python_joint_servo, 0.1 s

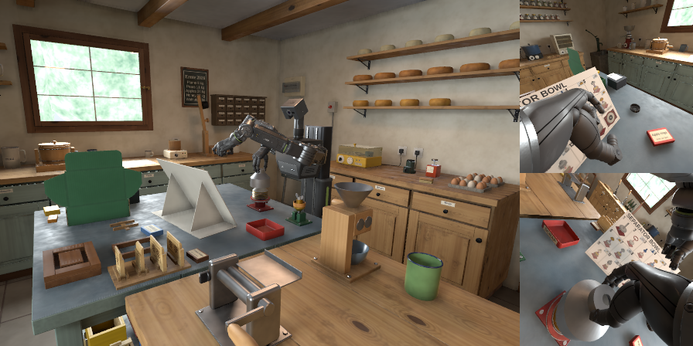R joints 123 -10 -99 85 87 -71 80, 438 205 203, 1 -2 -100, 94 33 0, 41, tips 14 12 104, 19 64 105, 5 66 105, -8 36 47, -18 35 43. L joints 99 43 -74 75 107 -66 30, 619 141 282, -15 -57 -80, -97 26 0, 25, tips 13 -13 90, 14 -66 91, 5 -37 62, -8 -34 55, -18 -33 50. Torso joints 599. Base. Camera 1191 1489 491, -49 -85 -20, -87 50 2
right.servo_j([2.149, -0.183, -1.722, 1.488, 1.512, -1.244, 1.400])
right.gripper.move(0.041)
right.move_thumb(0.014, 0.012, 0.104)
right.move_index(0.019, 0.064, 0.105)
right.move_middle(0.005, 0.066, 0.105)
right.move_ring(-0.008, 0.036, 0.047)
right.move_little(-0.018, 0.035, 0.043)
left.servo_j([1.724, 0.744, -1.287, 1.307, 1.870, -1.144, 0.532])
left.gripper.move(0.025)
left.move_thumb(0.013, -0.013, 0.090)
left.move_index(0.014, -0.066, 0.091)
left.move_middle(0.005, -0.037, 0.062)
left.move_ring(-0.008, -0.034, 0.055)
left.move_little(-0.018, -0.033, 0.050)
torso.move(0.599)
base.move(0.000, 0.000, 0.000)

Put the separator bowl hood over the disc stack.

right.servo_j([2.054, -0.186, -1.731, 1.533, 1.399, -1.253, 1.464])
right.gripper.move(0.026)
right.move_thumb(0.017, 0.050, 0.091)
right.move_index(0.017, 0.045, 0.100)
right.move_middle(0.004, 0.046, 0.099)
left.servo_j([1.725, 0.743, -1.286, 1.307, 1.870, -1.145, 0.533])
left.move_middle(0.005, -0.037, 0.061)
left.move_little(-0.018, -0.033, 0.049)
